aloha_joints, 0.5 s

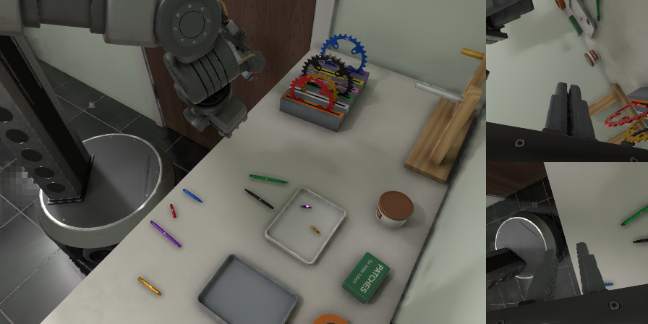R joints 103 63 -122 90 -55 27 -103, 503 -435 130, 3 42 -91, 70 -66 -28, 24. L joints 39 -14 -55 62 -16 -10 71, 571 -302 137, 42 -89 -17, 57 41 -71, 3. Torso joints 760. Camera 527 -906 594, 3 63 -78, 100 -8 -3
[0.685, -0.253, -0.956, 1.074, -0.271, -0.177, 1.243, 0.03, 1.794, 1.096, -2.133, 1.569, -0.968, 0.471, -1.803, 0.22, 0.760]

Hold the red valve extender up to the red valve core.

[0.682, -0.256, -0.933, 1.079, -0.299, -0.193, 2.398, 0.00, 1.793, 1.117, -2.115, 1.880, -1.167, -0.094, -0.604, 0.22, 0.760]
